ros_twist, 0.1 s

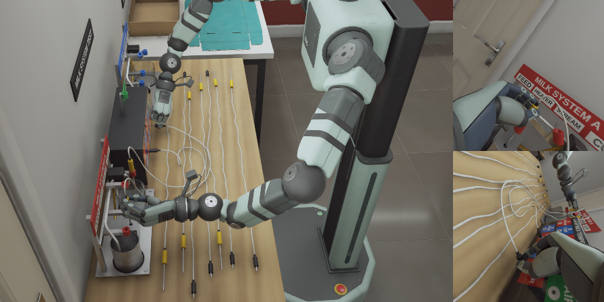R 567 -96 43, 33 0 -94, 0 100 -1, 0, tips 15 29 104, 13 47 106, 6 37 55, -9 32 49. L 617 338 165, 85 -53 1, -53 -84 -9, 5, tips 13 -31 104, 21 -49 105, 5 -49 106, -9 -36 48. Base. Camera 437 1113 1039, -6 -73 -68, -100 7 1

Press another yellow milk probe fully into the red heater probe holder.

right_twist: {linear: {x: 0.000, y: 0.000, z: 0.000}, angular: {x: 0.00, y: 0.00, z: 0.00}}
right_gripper: {position: 0.000}
right_thumb: {thumb_x: 0.000, thumb_y: 0.000, thumb_z: 0.000}
right_index: {index_x: 0.000, index_y: 0.000, index_z: 0.000}
right_middle: {middle_x: 0.000, middle_y: 0.000, middle_z: 0.000}
right_ring: {ring_x: 0.000, ring_y: 0.000, ring_z: 0.000}
left_twist: {linear: {x: 0.000, y: 0.000, z: 0.000}, angular: {x: 0.00, y: 0.00, z: 0.00}}
left_gripper: {position: 0.000}
left_thumb: {thumb_x: -0.003, thumb_y: -0.001, thumb_z: 0.015}
left_index: {index_x: 0.000, index_y: 0.013, index_z: -0.009}
left_middle: {middle_x: 0.000, middle_y: 0.000, middle_z: 0.000}
left_ring: {ring_x: 0.000, ring_y: -0.010, ring_z: -0.009}
cmd_vel: {linear: {x: 0.000, y: 0.000}, angular: {z: 0.00}}
